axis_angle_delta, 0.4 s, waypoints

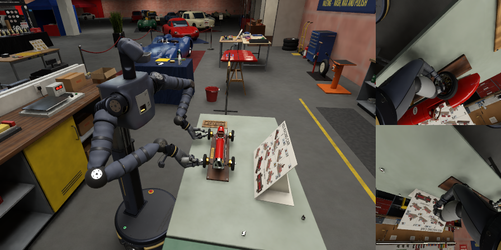R 518 -151 199, 97 23 0, -6 26 -96, 0, tips 14 38 124, 19 49 125, 6 43 71, -10 40 63, -21 39 57. L 395 318 72, 98 21 -1, 1 0 100, 4, tips 15 -34 125, 16 -60 125, 6 -45 64, -10 -42 58, -22 -41 52. Base. Camera 793 -934 892, -34 80 -49, 92 38 -3

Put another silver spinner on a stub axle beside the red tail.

right position: 0.0 0.0 0.0; thumb: 0.1 0.4 -0.1; index: 0.0 0.1 0.0; middle: 0.0 0.0 0.0; ring: 0.0 0.0 0.0; little: 0.0 0.0 0.0
left position: 0.0 0.0 0.0; gripper: 0.3; thumb: 0.0 0.1 0.0; index: 0.0 -0.1 0.0; middle: 0.0 0.0 0.0; ring: 0.0 0.1 0.0; little: 0.1 0.1 0.1
base: 0.0 0.0 0.0
